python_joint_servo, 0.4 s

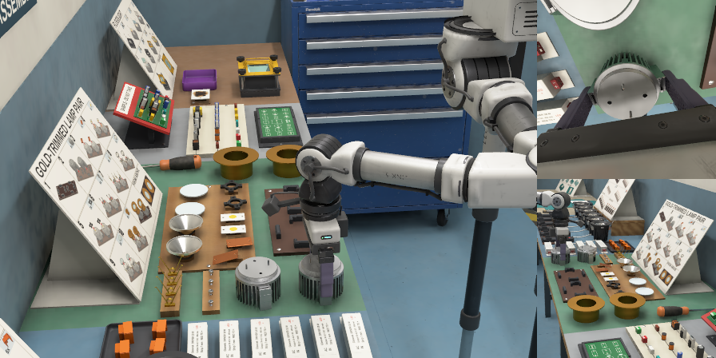R joints -93 85 97 128 97 88 145, 564 178 37, -2 -2 -100, -1 -100 2, 98. Torso joints 595. Base. Camera 766 1242 741, -10 -90 -43, -99 12 -2
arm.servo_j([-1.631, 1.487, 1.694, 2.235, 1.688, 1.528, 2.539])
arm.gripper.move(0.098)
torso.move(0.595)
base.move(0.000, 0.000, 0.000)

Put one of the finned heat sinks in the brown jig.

arm.servo_j([-1.591, 1.498, 1.655, 2.276, 1.656, 1.555, 2.471])
arm.gripper.move(0.088)
torso.move(0.598)
